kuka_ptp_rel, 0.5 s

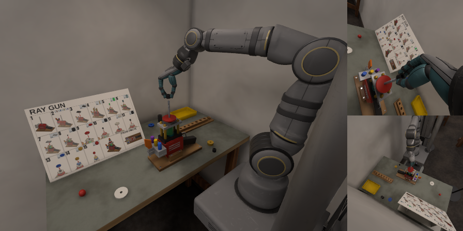R joints -30 -16 -17 104 7 56 -19, 415 107 301, 0 0 -100, 87 50 0, 10, tips 13 24 105, 21 47 106, 6 46 106. Torso joints 437. Base. Camera -79 437 507, 73 -52 -45, -59 -80 -3

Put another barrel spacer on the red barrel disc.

PTP_REL {A1 -0.01, A2 -0.85, A3 -0.58, A4 2.50, A5 0.99, A6 -2.10, A7 -0.95}
GRIP(0.0)
